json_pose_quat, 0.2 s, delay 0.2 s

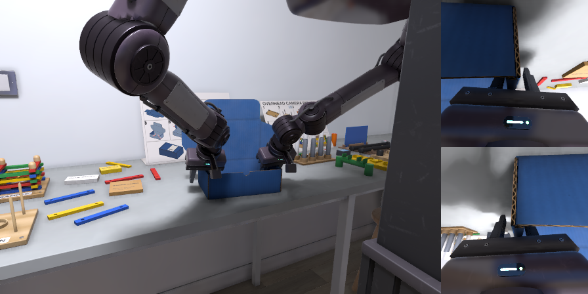R 452 -55 31, 60 -9 -79, 2 100 -9, 37. L 466 181 31, 61 4 -79, 6 99 9, 38. Base. Camera -315 376 302, 93 -31 -21, -32 -95 1
{"right": {"position": [0.452, -0.055, 0.031], "rotation": [0.317, -0.004, 0.947, -0.048], "gripper": 0.037}, "left": {"position": [0.466, 0.181, 0.031], "rotation": [0.320, 0.044, 0.946, 0.035], "gripper": 0.038}, "base": [0.000, 0.000, 0.000]}

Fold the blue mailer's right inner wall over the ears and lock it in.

{"right": {"position": [0.456, -0.048, 0.055], "rotation": [0.328, 0.012, 0.944, -0.024], "gripper": 0.046}, "left": {"position": [0.469, 0.174, 0.055], "rotation": [0.325, 0.027, 0.945, 0.008], "gripper": 0.106}}
